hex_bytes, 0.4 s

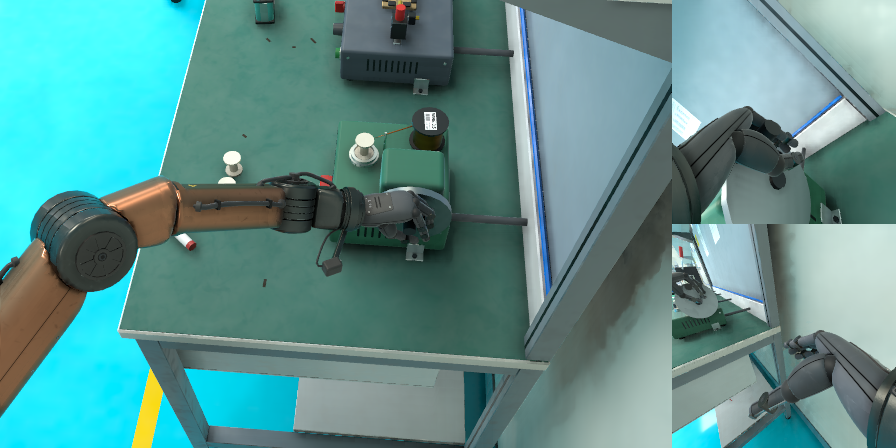R 152 985 183, -35 57 74, 89 -5 46, 81, tips 13 -10 103, 18 89 104, 3 90 105, -11 90 102. L 141 926 589, 59 80 2, -79 59 -15, 7, tips 13 -23 104, 18 -41 105, 4 -44 104, -11 -43 103. Camera 1076, 1 84 55, 100 -1 0

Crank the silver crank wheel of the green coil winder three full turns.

801800801801800800000800800800800800800800800800800800800771A8A84A800800800FED7F980181D8067B1821800811811800800800
